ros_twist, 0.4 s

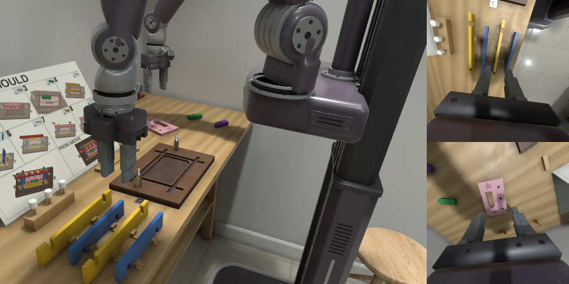R 528 -183 164, -1 -1 -100, 35 94 -1, 59. L 303 387 183, 1 1 -100, -100 1 -1, 32. Base. Camera 5 811 494, 25 -87 -43, -94 -32 9

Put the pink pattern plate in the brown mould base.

right_twist: {linear: {x: 0.000, y: -0.001, z: -0.078}, angular: {x: 0.00, y: 0.00, z: 0.00}}
right_gripper: {position: 0.059}
left_twist: {linear: {x: 0.000, y: -0.001, z: -0.078}, angular: {x: 0.00, y: 0.00, z: 0.00}}
left_gripper: {position: 0.032}
cmd_vel: {linear: {x: 0.000, y: 0.000}, angular: {z: 0.000}}
